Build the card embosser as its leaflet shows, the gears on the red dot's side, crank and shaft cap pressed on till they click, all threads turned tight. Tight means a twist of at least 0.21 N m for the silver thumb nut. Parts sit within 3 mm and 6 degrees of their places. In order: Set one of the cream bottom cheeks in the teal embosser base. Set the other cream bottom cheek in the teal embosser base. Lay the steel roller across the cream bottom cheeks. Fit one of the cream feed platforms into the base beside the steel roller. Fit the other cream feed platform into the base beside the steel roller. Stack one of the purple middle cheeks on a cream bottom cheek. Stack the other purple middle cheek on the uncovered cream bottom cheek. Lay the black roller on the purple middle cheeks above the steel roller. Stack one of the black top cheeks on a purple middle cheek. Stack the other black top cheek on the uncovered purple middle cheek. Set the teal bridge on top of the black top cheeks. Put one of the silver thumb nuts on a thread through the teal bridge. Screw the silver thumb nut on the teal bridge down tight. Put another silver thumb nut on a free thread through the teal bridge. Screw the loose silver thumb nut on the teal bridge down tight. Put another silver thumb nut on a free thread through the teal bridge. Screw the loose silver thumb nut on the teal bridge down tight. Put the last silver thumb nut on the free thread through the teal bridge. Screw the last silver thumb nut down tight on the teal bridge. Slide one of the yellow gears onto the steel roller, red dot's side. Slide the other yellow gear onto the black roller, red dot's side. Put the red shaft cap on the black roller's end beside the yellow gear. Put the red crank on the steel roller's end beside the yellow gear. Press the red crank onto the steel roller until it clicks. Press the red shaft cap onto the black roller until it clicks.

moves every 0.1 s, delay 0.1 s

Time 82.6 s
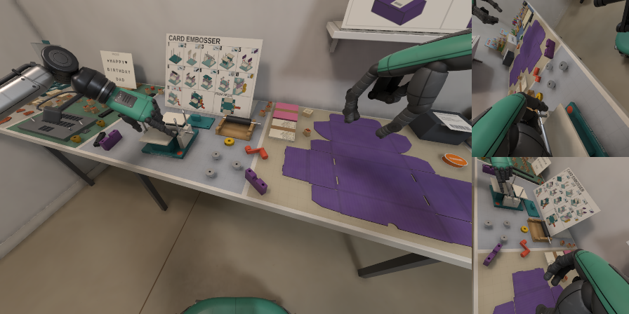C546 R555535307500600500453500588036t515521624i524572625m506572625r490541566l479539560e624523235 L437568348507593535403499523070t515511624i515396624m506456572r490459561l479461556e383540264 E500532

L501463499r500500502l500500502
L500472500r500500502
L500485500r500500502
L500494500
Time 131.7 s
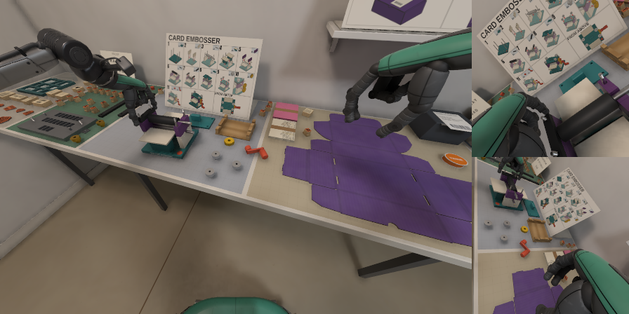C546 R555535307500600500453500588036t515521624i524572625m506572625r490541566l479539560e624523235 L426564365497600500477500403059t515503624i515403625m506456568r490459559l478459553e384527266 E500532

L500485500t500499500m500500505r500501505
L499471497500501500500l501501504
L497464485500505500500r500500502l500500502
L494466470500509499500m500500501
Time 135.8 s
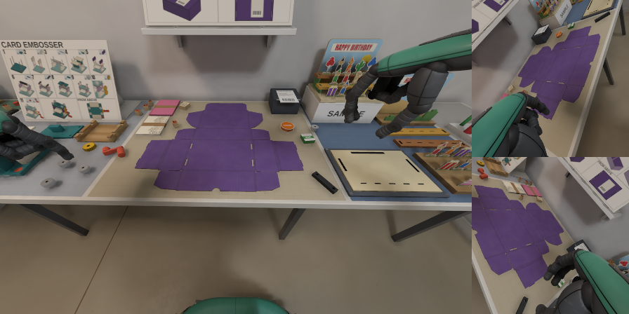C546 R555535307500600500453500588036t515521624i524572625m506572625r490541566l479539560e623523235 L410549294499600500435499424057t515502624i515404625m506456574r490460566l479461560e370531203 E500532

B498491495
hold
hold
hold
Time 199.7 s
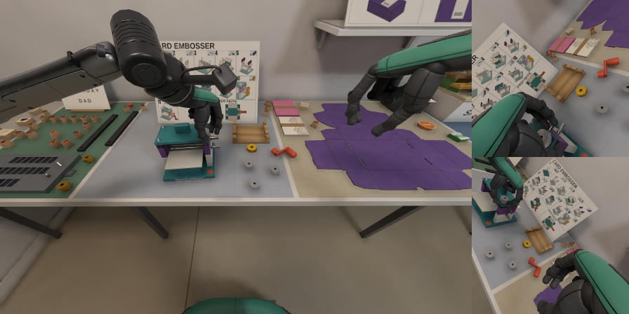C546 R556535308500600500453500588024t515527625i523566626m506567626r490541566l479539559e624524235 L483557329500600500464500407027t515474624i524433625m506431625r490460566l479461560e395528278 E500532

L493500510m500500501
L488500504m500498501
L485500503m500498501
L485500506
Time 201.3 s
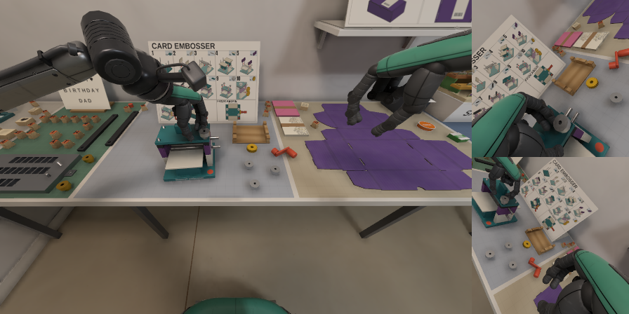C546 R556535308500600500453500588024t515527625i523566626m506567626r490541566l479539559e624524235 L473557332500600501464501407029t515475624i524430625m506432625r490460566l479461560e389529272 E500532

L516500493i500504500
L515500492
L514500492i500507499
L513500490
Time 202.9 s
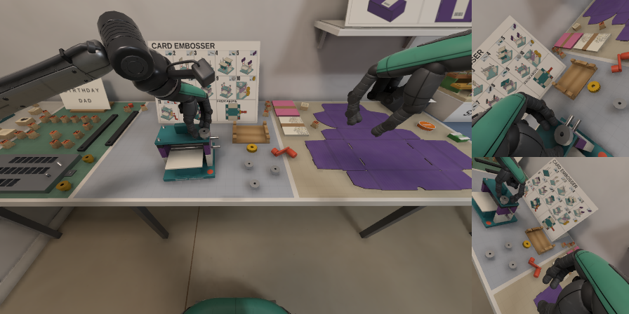C546 R556536307500600500453500588024t515527625i523566626m506567626r490541566l479539559e624524235 L475557335500600500464500407029t514476625i524432625m506432625r490460566l479461560e392530275 E500532

L495499487t502500500
L504500490t502501500
L511500496
L516500496i500502500
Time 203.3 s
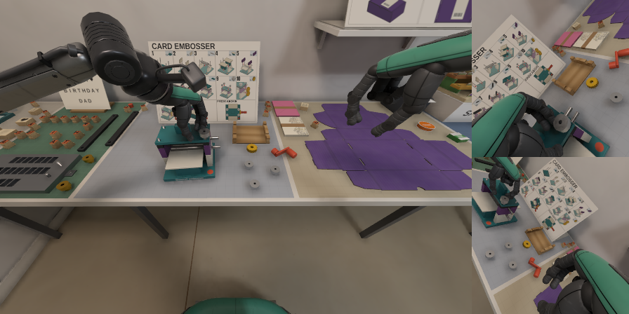C546 R556536308500600500453500588024t515527625i523566626m506567626r490541566l479539559e624524235 L473557331500600501465501406029t514474624i523429625m506432625r490460566l479461560e389529272 E500532

L517500493i500503500
L516500492i500505500
L514500492i500507499
L513500490m500503499
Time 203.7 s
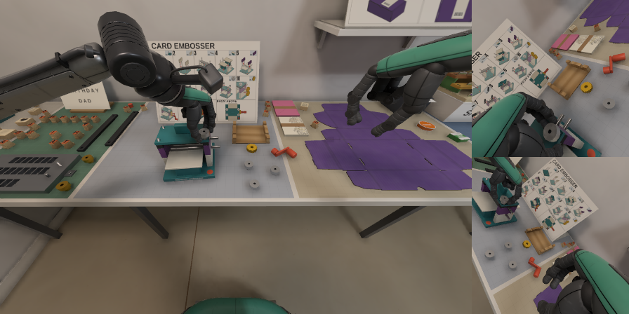C546 R556536308500600500453500588024t515527625i523566626m506567626r490541566l479539559e624524235 L479557330500600500465500407030t514474624i524431626m506428626r490460566l479461560e392529275 E500532

L511500491i500501500m500506499
L509500503i500498500m500508498
L506500517m500509498
L500500518m500506498
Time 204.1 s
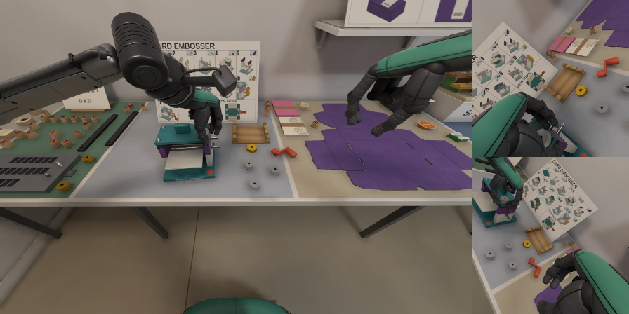C546 R556536308500600500453500588024t515527625i523566626m506567626r490541566l479539559e624524235 L483558330500600500464500407027t514474624i524433625m506432625r490460566l479461560e395529277 E500532

L493500510m501500500
L488499504m500498500
L485499503m500497501
L485500506
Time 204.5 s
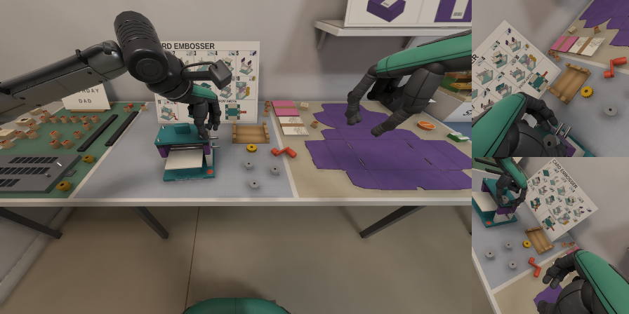C546 R556536308500600500453500588024t515527625i523566626m506567626r490541566l479539559e624524235 L480557333500600500464500407029t519476625i524432625m506433625r490460566l479461560e395529278 E500532

L485500508t494497500e492498493
L484500504t494495499e490497491
L485500497t495493499
L501500491t500498500
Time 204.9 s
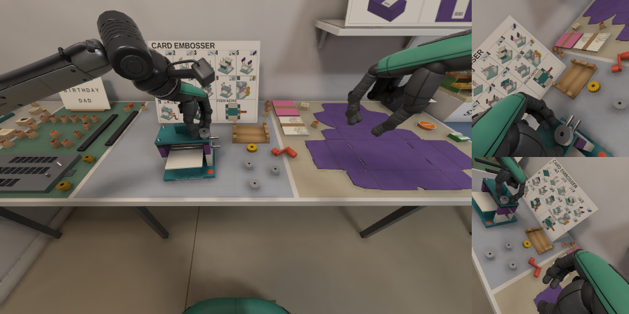C546 R556535307500600500453500588024t515527625i523566626m506567626r490541566l479539559e624524235 L474557335500600500464500407028t513475624i524432625m506432625r490460566l479461560e392528274 E500532

L515499490t502500500
L516499493
hold
hold
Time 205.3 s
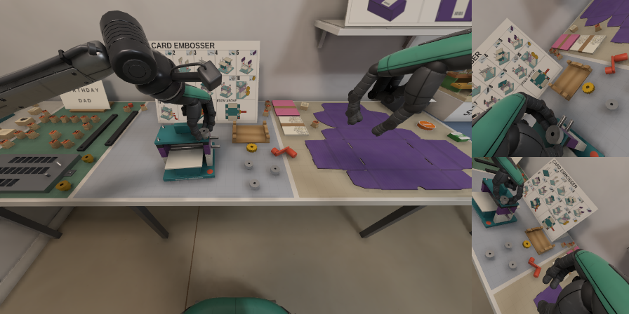C546 R556535307500600500453500588024t515527625i523566626m506567626r490541566l479539559e624524235 L478557332500600500464500407028t515474624i524432625m506432625r490460566l479461560e392528275 E500532

hold
L500500500t500498500i500502500m500503500
L501501500t500496500i500504500m500505500
Lt500496500i500504500m500505500
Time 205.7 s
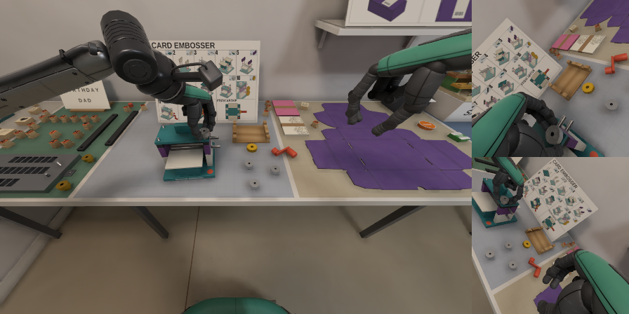C546 R556535307500600500453500588024t515527625i523566626m506567626r490541566l479539559e624524235 L478557332500600500464500407027t515474624i524432625m506432625r490460566l479461560e392528275 E500532

L500501499t500501500i500504500m500505500
Li500504500m500499500
Lt501494499i500502500m500503499
Lt502481495i499508498m500509496r500499498l500500498
L499500499500502500500t503470489i498513495m499515493r500500497
L499500500500512500500t502477492i498511496m499513495l501500497
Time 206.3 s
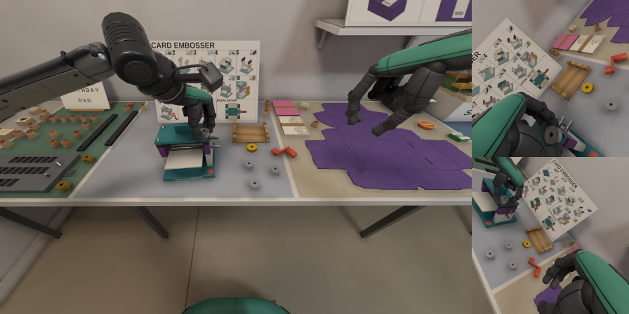C546 R556535307500600500453500588024t515527625i523566626m506567626r490541566l479539559e624524235 L478558332500600500464500407021t515471624i524436626m506435626r490460565l479461559e392529275 E500532

L500500500500523500500t502480493m499512495r500500497
L500499500500530499500t501477492i498512496m500513495r500500497l501499497
L500499500500531499500t500478492i498511496m500512495r500500497
L500500500500531499500t499480493i499510497m500511496r500500497l500500498
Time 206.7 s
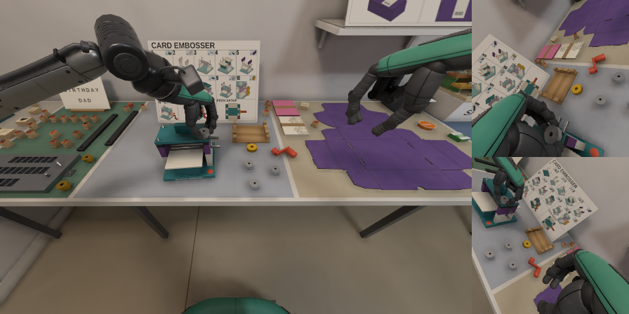C546 R556535307500600500453500588024t515527625i523566626m506567626r490541566l479539559e624524235 L478558332500600500440500420019t517470624i524436625m506436625r490460562l479461556e390530274 E500532

L500499500500531500500r500500497l500500498e501503501
L500499499500531500500l500500498
L500499499500531500500
L500500499500531499500t498480493r499499498l500499498
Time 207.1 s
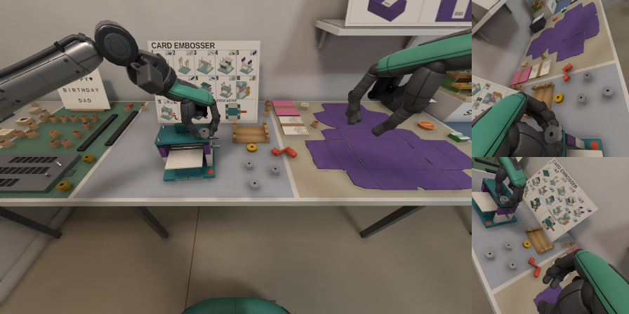C546 R556535307500600500453500588024t515527625i523566626m506567626r490541566l479539559e624524235 L478558332500600500412500453019t517470624i524437625m506436625r491460558l479460553e391532274 E500532

L500500499500531499500t498478492i498511496m500512495
L500499499500531500500t499475490i498512495m500513494
L501499499500531500500t499472489i498514495m500514493r500498499l500499499
L501499499500531500500t499471488m500515493e521500515
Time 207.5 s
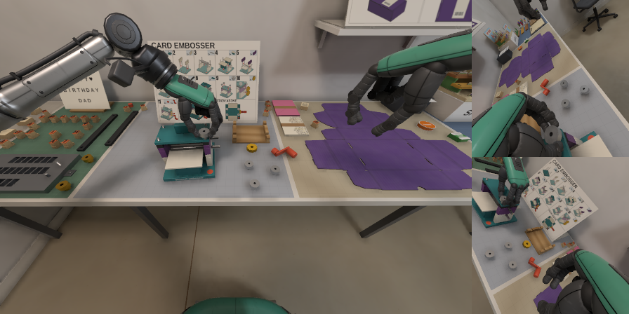C546 R556535307500600500453500588024t515527625i523566626m506567626r490541566l479539559e624524235 L478558332500600499400500495018t517470624i524437625m506437625r490459556l479459551e397535279 E500532

L500499499500531499500
L500499499501531500500
L501499499501530500500
L501499498500524500500
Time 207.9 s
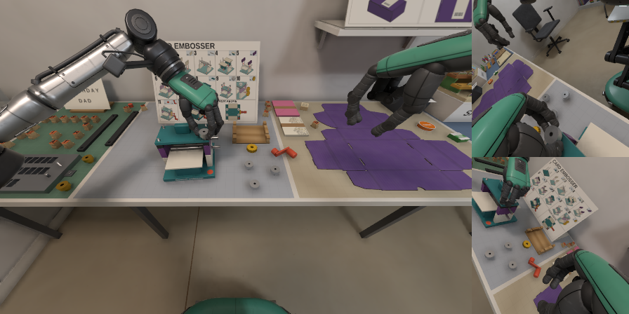C546 R556536308500600500453500588024t515527625i523566626m506567626r490541566l479539559e624524235 L478558332501600500407501538018t518470624i524437625m506437625r490458556l478458551e406535285 E500532

L500499498500516500500t496471488i497514495e513495507
L500499498500512500500
L500499498500511501500
L500499499500510501500t494470487m499513494
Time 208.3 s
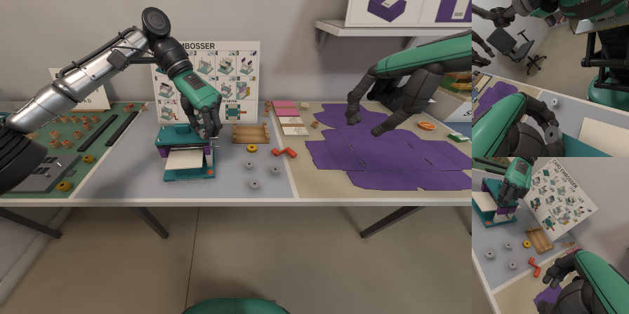C546 R556536308500600500453500588024t515527625i523566626m506567626r490541566l479539559e624524235 L478558332501600500420501560018t519470624i524437625m506438625r490458556l478458551e412534288 E500532

L500499499500510500500
L500499499501511500500
L500499499501511500500t493470487
L501499499500511501500
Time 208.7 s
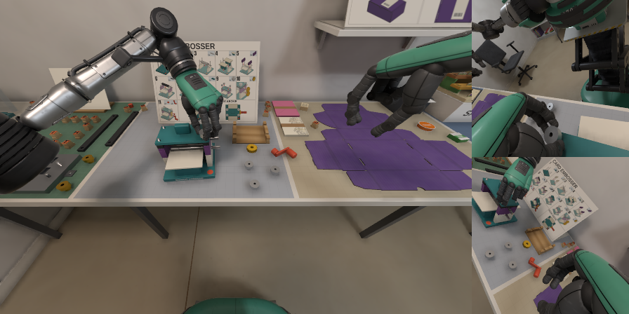C546 R556536308500600500453500588024t515527625i523566626m506567626r490541566l479539559e624524235 L478558332501600499430501571018t519470624i523437625m505438625r490458556l478458551e416534290 E500532

L501499499500511501500t491471487m501513494e509493503
L500499499500497500500
hold
hold
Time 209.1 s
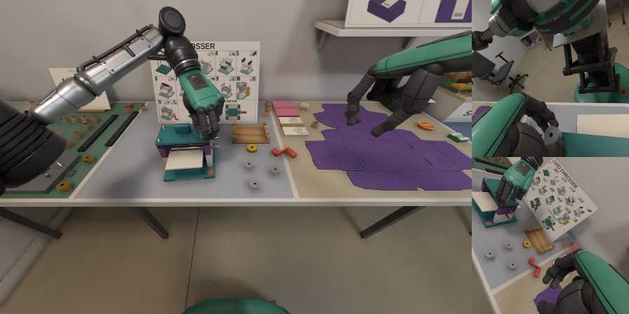C546 R556536308500600500453500588024t515527625i523566626m506567626r490541566l479539559e624524235 L478558332501600499436501577018t519470624i523437625m506438625r490458556l478458551e418532290 E500532

L500499500501501500500
hold
L501499499500504500500t491470487i498513495
L501499499500512500500e510494504
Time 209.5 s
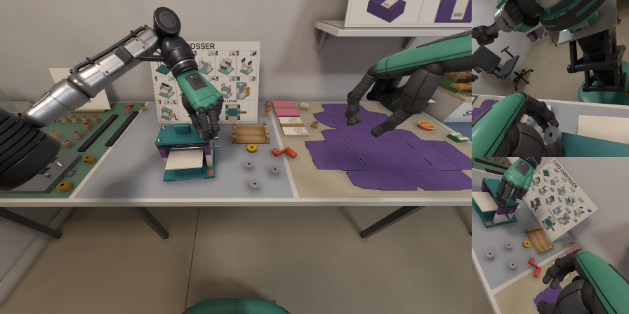C546 R556536308500600500453500588024t515527625i523566626m506567626r490541566l479539559e624524235 L478558332501600500433501574018t517470624i524437625m506437625r490458556l478458551e416533290 E500532

L501499500500517500500e513488504
L501499500500512500500
hold
hold
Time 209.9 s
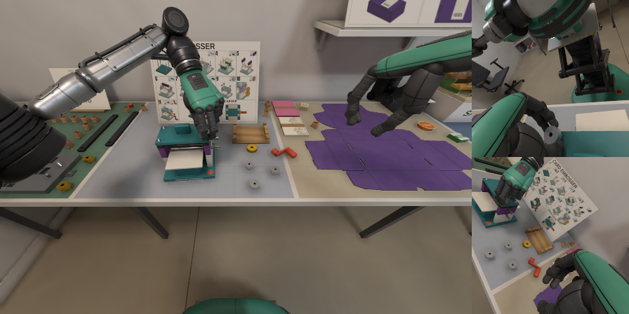C546 R556536308500600500453500588024t515527625i523566626m506567626r490541566l479539559e624524235 L478558332501600499445501584019t517470624i523437625m506437625r490458556l478458551e420530291 E500532

Lt495473490i499512496m500512495
Lt495488496i499506498m500506498
Lt508501501i499500500m500499500
Lt507502501i499499500m500498500
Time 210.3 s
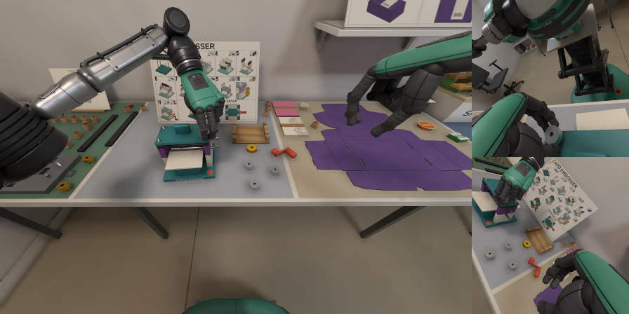C546 R556536308500600500453500588024t515527625i523566626m506567626r490541566l479539559e624524235 L478558332501600499446501584018t510470623i524436625m506438625r490458556l478458551e420530291 E500532

Lt506502500i500498500m500497500
L499500499t503501500i500498500m500497500
Lt502503499i500496500m500496500
Lt501509500i500491500m500491500r500500503l500501504
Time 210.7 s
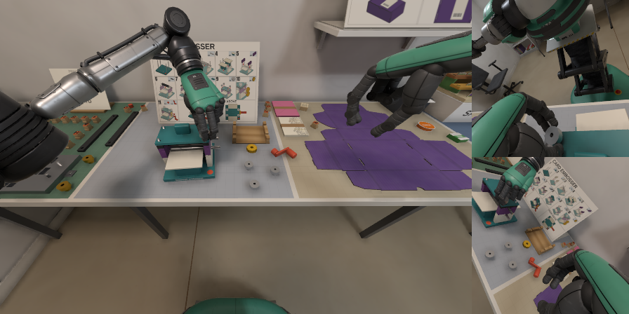C546 R556536308500600500453500588024t515527625i523566626m506567626r490541566l479539559e624524235 L478558332501600499446501584024t516474624i524434625m506435625r490458556l478458551e420530291 E500532

Lt500508500i500493500r500501504l500501503
Lt499505500r500502507l501502506
L500499500t499501500r500501504l500500503
R501500500 L500489500t499499500r500500504l500500503e500489500
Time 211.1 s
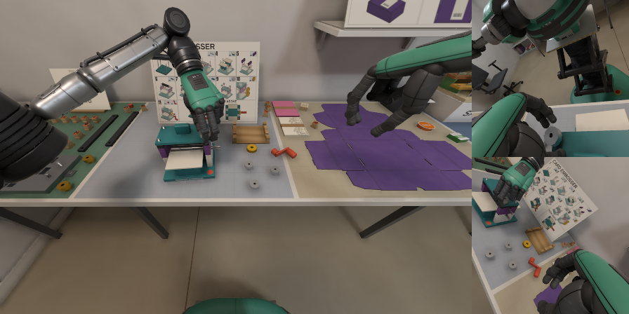C546 R556536308500600500453500588024t515527625i523566626m506567626r490541566l479539559e624524235 L478558332501600499446501584040t516482624i523426625m506426625r490459560l478460554e420530291 E500532

R502500499500501500500 L501476500501498500500r500500502l500500502e500480500
R504500499 L502470500501492500500r500500502e497481498
R504500499500501500500 L503473499500486500500r500500502e494487497
R504500499500501500500 L503480499499482501500i500499500r500500502l500500501e490492495
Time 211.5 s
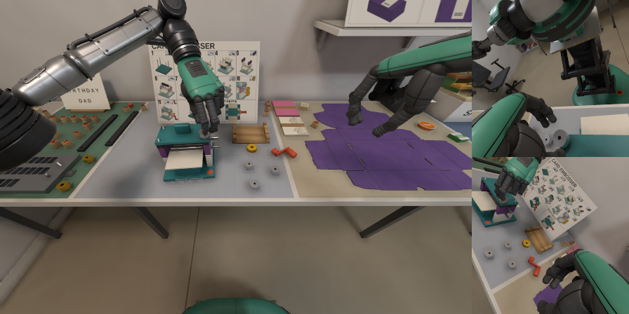C546 R557536307500600500454500589024t515527625i523566626m506567626r490541566l479539559e624524234 L478551332501600500443501582040t515481624i523426625m506426625r490459564l478460558e420524291 E500532

R504500500500502500500 L504486500500481501500
R504501500 L505491500500480500500r500501501
R505501499500502500500 L506493500500480500500l501501501
R506501499 L507495500500480500500
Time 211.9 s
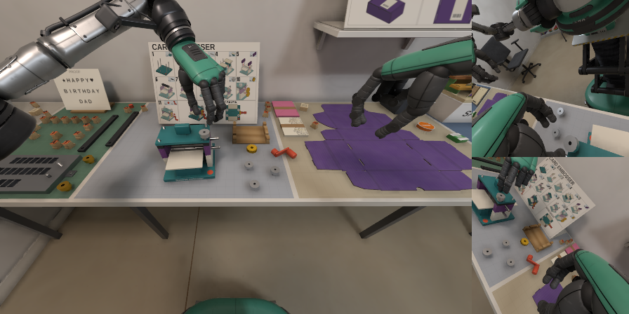C546 R558536308500600500456500590024t515527625i523566626m506567626r490541566l479539559e624524233 L480544332500600500423500564040t515481624i523425625m506426625r490459566l478460559e415522289 E500532

R506500499500502500500 L508496500500481500500
R506500499500502500500 L508498499500481500500
R507501499500502500500 L508500499500481500500
R507501499500502500500 L509502499500480500500
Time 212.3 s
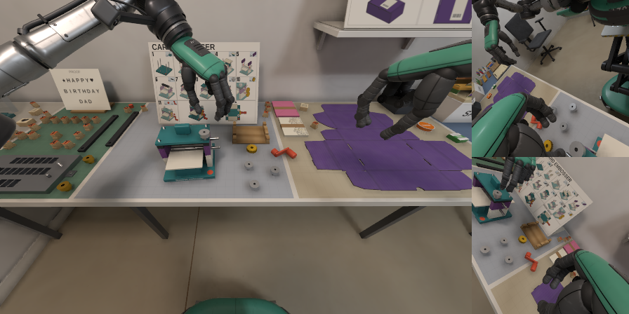C546 R561537307500600500458500591024t515527625i523566626m506567626r490541566l479539559e625525231 L483543332500600500408500540040t515481624i523425625m506426625r490460566l479461560e410522287 E500532

R507501499500503500500 L509503499500480500500
R508501499 L509505499500481500500
R509501499500503500500 L510506499500481500500
R509501499500503500500 L510507499501480500500
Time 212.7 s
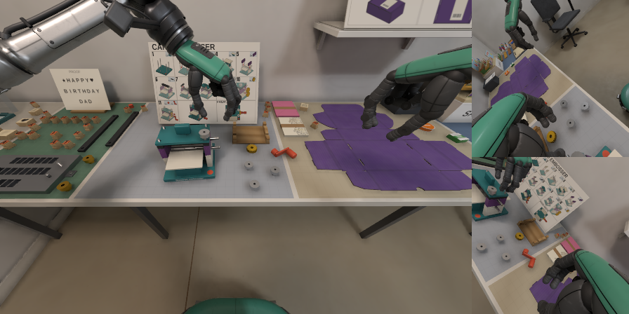C546 R564537307500600500461500592024t515527625i523566626m506567626r490541566l479539559e625525228 L487544332500600500401500513040t515481624i523425625m506426625r490460566l479461560e406523285 E500532

R508501499500503499500 L510507499501480500500
R508501499500502499500 L509508499500481500500e493495495
R509501499500503500500 L509509499500481500500
R509501499500503500500 L509509499500480500500
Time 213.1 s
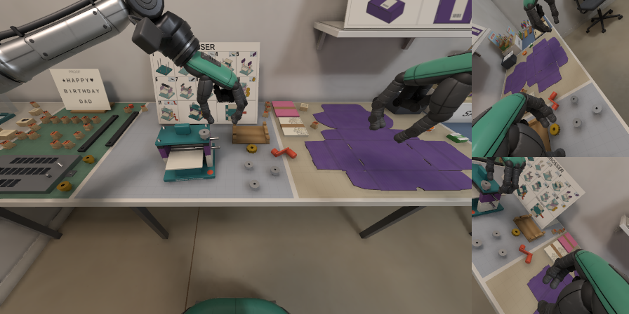C546 R567538306500600500465500594024t515527625i523566626m506567626r490541566l479539559e626526225 L491548331500600500401500484040t515481624i523425625m506426625r490460566l479461560e402522283 E500532

R509501499500503500500 L510510499500480500500
R509501499500503500500 L510510499500481500500
R509501499500503500500 L509512499500481500500
R509501499500503500500 L509512499501480500500
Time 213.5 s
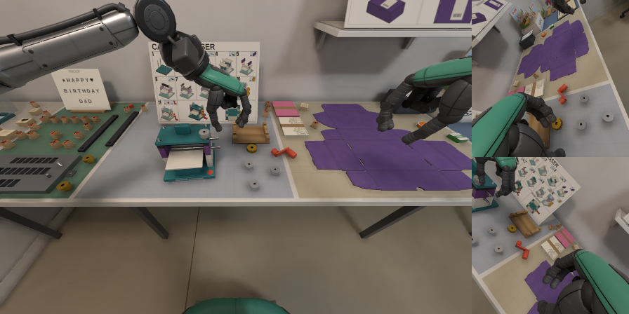C546 R571539306500600500469500595024t515527625i523566626m506567626r490541566l479539559e626526222 L495552331500600500409500458040t515481624i523425625m506426625r490460566l479461560e401520282 E500532

R508501499 L509512499501480500500
R508501499500502500500 L509512499500480500500e505492502
R508501499500503500500 L508512499500481500500
R508501499 L508512500500481500500
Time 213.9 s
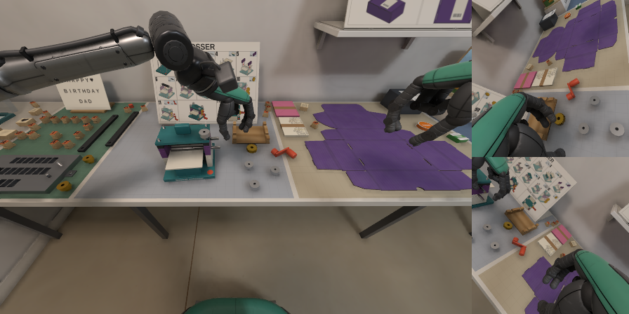C546 R575539306500600500472500596024t515527625i523566626m506567626r490541566l479539559e626526220 L499557331500600500425500434040t515481624i523425625m506426625r490460566l479461560e402518282 E500532

R507501499500502500500 L508513499500480500500
R506501499500502500500 L507513500500480500500
R506501500500502500500 L507512500500480500500
R506501499500502500500 L507512500500480500500
